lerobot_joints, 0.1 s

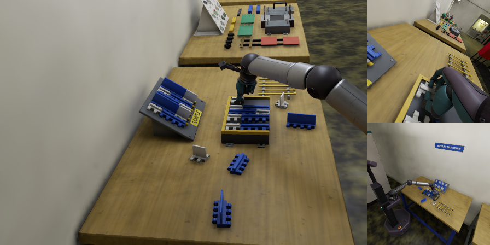R joints 33 63 -31 38 7 48 52, 600 -561 49, 21 -3 -98, 0 -100 3, 6, tips 18 32 106, 18 62 107, 7 45 63, -10 43 56, -22 42 51. Torso joints 530. Base. Camera 471 1023 766, 20 -87 -45, -98 -18 -8
{"j1.pos": 32.9, "j2.pos": 63.0, "j3.pos": -30.8, "j4.pos": 37.6, "j5.pos": 6.9, "j6.pos": 47.8, "j7.pos": 51.9, "grip.pos": 6, "thumb_x.pos": 18.3, "thumb_y.pos": 32.4, "thumb_z.pos": 105.8, "index_x.pos": 18.4, "index_y.pos": 62.0, "index_z.pos": 107.4, "middle_x.pos": 6.6, "middle_y.pos": 45.1, "middle_z.pos": 62.9, "ring_x.pos": -9.9, "ring_y.pos": 42.8, "ring_z.pos": 55.6, "little_x.pos": -21.9, "little_y.pos": 42.0, "little_z.pos": 50.9, "t1.pos": 529.9, "forward.pos": 0.0, "left.pos": 0.0, "turn_left.pos": 0.0}

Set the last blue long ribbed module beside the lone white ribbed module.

{"j1.pos": 32.9, "j2.pos": 63.1, "j3.pos": -30.8, "j4.pos": 37.4, "j5.pos": 6.9, "j6.pos": 47.9, "j7.pos": 51.9, "grip.pos": 7, "thumb_x.pos": 17.3, "thumb_y.pos": 31.5, "thumb_z.pos": 105.9, "index_x.pos": 17.3, "index_y.pos": 63.0, "index_z.pos": 107.4, "middle_x.pos": 6.6, "middle_y.pos": 44.4, "middle_z.pos": 69.2, "ring_x.pos": -9.9, "ring_y.pos": 41.1, "ring_z.pos": 60.9, "little_x.pos": -21.3, "little_y.pos": 40.3, "little_z.pos": 55.6, "t1.pos": 529.9, "forward.pos": 0.0, "left.pos": -0.1, "turn_left.pos": 0.0}
